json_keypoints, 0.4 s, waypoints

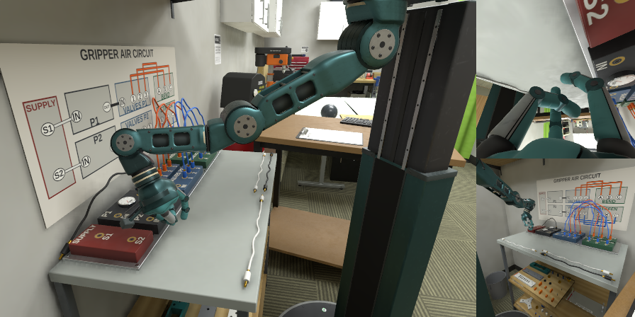R 539 -73 927, -39 -28 -88, 5 -96 28, 27, tips 0 29 107, 16 9 152, -15 9 153. Base. Camera 588 579 1350, -29 -89 -36, -95 31 0
{"arm": {"points": [585.9, -39.9, 1032.3, 537.8, -50.9, 920.4, 540.4, -95.9, 933.6], "thumb": [0.0, 29.2, 106.8], "index": [15.9, 9.2, 152.0], "middle": [-15.4, 8.9, 152.8]}, "base": [0.0, 0.0, 0.000]}

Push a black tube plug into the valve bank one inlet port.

{"arm": {"points": [600.7, -59.8, 1078.4, 602.6, -79.1, 957.6, 597.5, -123.0, 973.7], "thumb": [0.0, 29.2, 106.2], "index": [16.7, 9.4, 151.4], "middle": [-15.3, 9.5, 152.4]}, "base": [0.1, 0.0, 0.000]}
